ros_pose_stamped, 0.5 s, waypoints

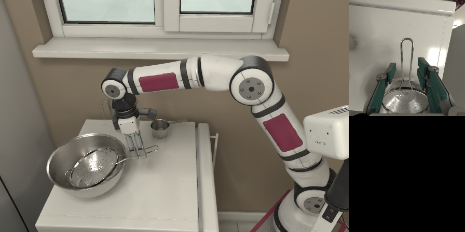R 793 285 170, -10 -13 -99, -78 63 -1, 48. Camera 235 644 791, 59 -54 -60, -68 -73 0
pose: {position: {x: 0.7930, y: 0.2847, z: 0.1704}, orientation: {x: 0.429, y: -0.899, z: 0.038, w: 0.073}}
gripper: {position: 0.0479}

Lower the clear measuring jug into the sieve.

pose: {position: {x: 0.8400, y: 0.2826, z: 0.2293}, orientation: {x: 0.319, y: -0.944, z: 0.083, w: -0.011}}
gripper: {position: 0.0439}
